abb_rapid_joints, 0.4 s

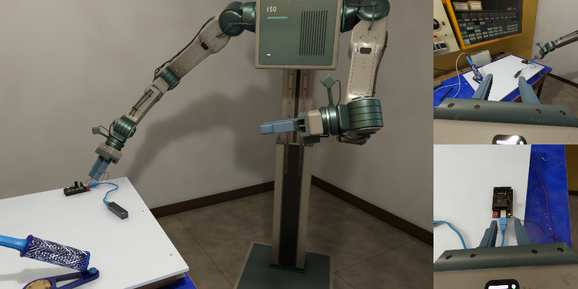R joints -22 53 86 20 -34 52, 439 -676 44, 55 -34 -76, -53 -85 -1, 32. L joints 30 -5 81 74 -89 -77, 655 -5 325, 7 -98 -18, -99 -5 -14, 50. Torso joints 929. Camera 1426 122 524, -91 -30 -29, -31 95 -1
T_ROB_R: MoveAbsJ [-21.6,53.2,86.3,20.4,-33.8,52.4], vmax, fine, tool0;
T_ROB_R: g_MoveTo 32.2;
T_ROB_L: MoveAbsJ [30.5,-4.6,80.7,74.3,-89.1,-76.9], vmax, fine, tool0;
T_ROB_L: g_MoveTo 50.2;
Set_torso [928.6];

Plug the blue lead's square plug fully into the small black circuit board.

T_ROB_R: MoveAbsJ [-39.0,72.3,100.5,12.8,-34.9,83.4], vmax, fine, tool0;
T_ROB_R: g_MoveTo 65.8;
T_ROB_L: MoveAbsJ [30.5,-4.6,80.5,74.3,-89.1,-76.9], vmax, fine, tool0;
